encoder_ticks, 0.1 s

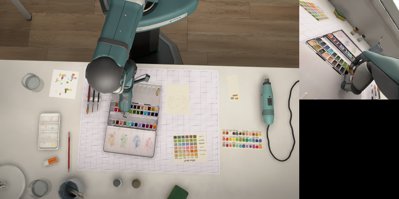R joints 31 72 135 -64 -6, 344 -155 766, -3 -6 -100, 90 -43 0, 12, tips 17 28 107, 17 66 107, 6 43 74. Torso joints 754. Camera 573 -121 2021, -18 6 -98, 29 96 0
2396,2862,3581,1325,1979,12,17,28,107,17,66,107,6,43,74,754

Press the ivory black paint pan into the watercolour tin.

2397,2854,3583,1342,1995,5,17,33,106,17,61,108,6,44,73,754
